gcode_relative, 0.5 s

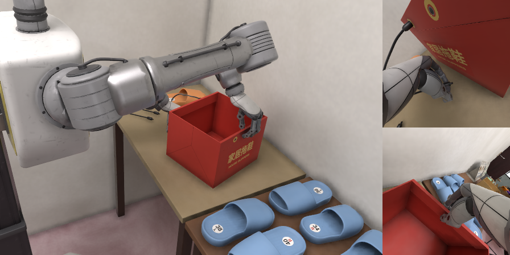R 681 -110 964, 0 0 -100, 36 -93 0, 4, tips 17 39 134, 25 60 136, 6 58 134, -11 55 132. L 584 182 812, -2 -7 -100, -97 24 0, 0, tips 18 -39 123, 19 -64 125, 7 -47 78, -11 -44 70. Base. Camera -98 -794 1619, 51 66 -55, 82 -56 9

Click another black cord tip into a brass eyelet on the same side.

T1 G91 G1 X-0.1 Y0.4 Z0.1 A0.0 B0.0 C0.0 S0.0
T2 G91 G1 X-0.8 Y27.8 Z99.2 A-8.5 B1.8 C11.1 S9.1
T2 M100 (thumb) -1.6 9.1 0.0
T2 M100 (index) -2.0 -8.8 0.2
T2 M100 (middle) 0.0 0.1 0.9
